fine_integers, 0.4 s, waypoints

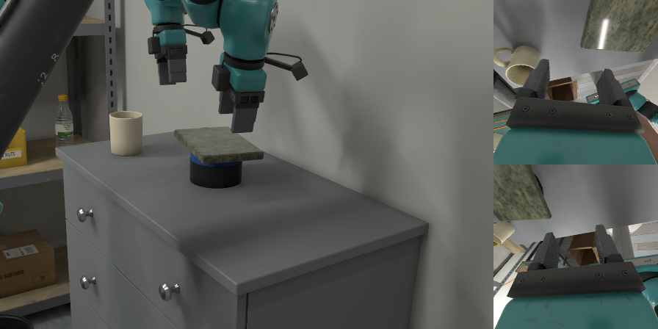R 624 -100 1048, 13 23 -96, -45 -85 -26, 59. L 780 230 1049, -11 -22 -97, -44 -86 25, 77. Camera -162 -776 1299, 73 60 -31, 64 -76 4
62408,-9999,104774,-27957,6988,-956,5872,77973,22950,104939,28133,-6821,-723,7671

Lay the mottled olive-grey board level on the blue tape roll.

62413,-9972,104774,-27966,6989,-940,9400,78000,22953,104941,28136,-6823,-721,9400
